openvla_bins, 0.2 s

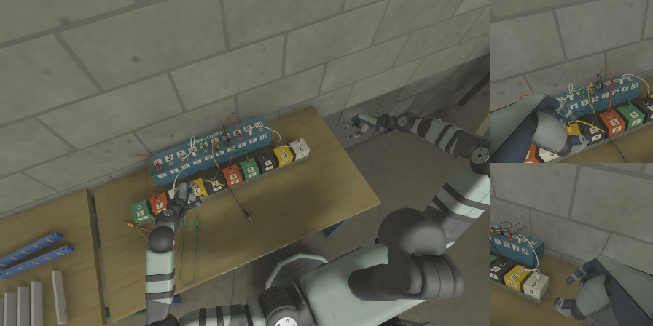R 401 -119 987, -50 53 69, -26 -85 47, 16, tips 12 19 104, 13 59 105, 5 36 62, -8 34 56. L -162 100 904, 55 9 83, 51 75 -42, 15, tips 13 -20 104, 13 -59 105, 6 -37 62, -9 -33 56. Base. Camera 1915, -6 -46 -89

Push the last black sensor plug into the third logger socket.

128 128 128 128 128 128 49 128 128 128 128 128 128 128 128 128 128 128 128 132 131 119 128 128 129 49 128 128 128 128 128 128 128 128 128 128 128 128 128 128 128
